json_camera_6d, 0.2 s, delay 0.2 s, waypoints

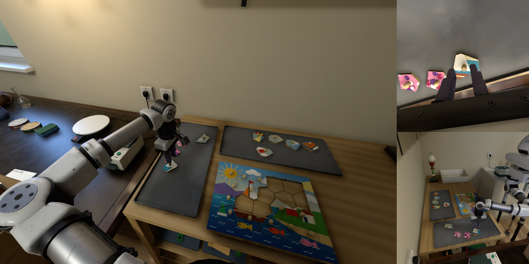R -114 105 660, 0 78 62, -37 58 -73, 27. Base. Camera 560, 0 -78 -62
{"arm": {"position": [-0.114, 0.105, 0.660], "rotation": [0.930, 0.228, -0.289, -0.368, 0.579, -0.728], "gripper": 0.027}, "base": [0.000, 0.000, 0.000]}

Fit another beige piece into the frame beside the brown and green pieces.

{"arm": {"position": [-0.124, 0.105, 0.665], "rotation": [0.930, 0.232, -0.286, -0.368, 0.580, -0.727], "gripper": 0.027}, "base": [-0.001, 0.000, 0.000]}
